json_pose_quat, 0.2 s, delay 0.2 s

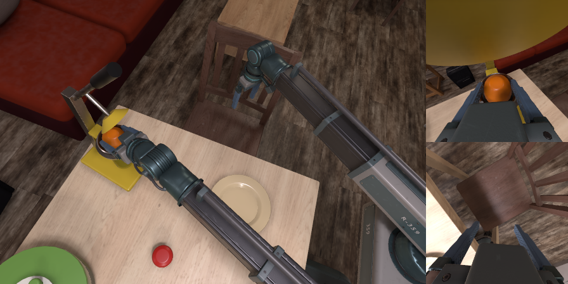R 614 -556 853, 0 0 -100, -56 -83 0, 80. L 922 -183 958, 77 -31 -56, -37 -93 -1, 62. Camera 603 94 1648, 6 -48 -88, -93 -34 12
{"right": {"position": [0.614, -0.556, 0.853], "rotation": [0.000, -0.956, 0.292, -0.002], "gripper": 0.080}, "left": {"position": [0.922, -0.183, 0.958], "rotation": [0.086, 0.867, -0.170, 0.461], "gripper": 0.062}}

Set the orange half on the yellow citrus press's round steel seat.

{"left": {"position": [0.923, -0.183, 0.952], "rotation": [0.085, 0.874, -0.171, 0.448], "gripper": 0.080}}
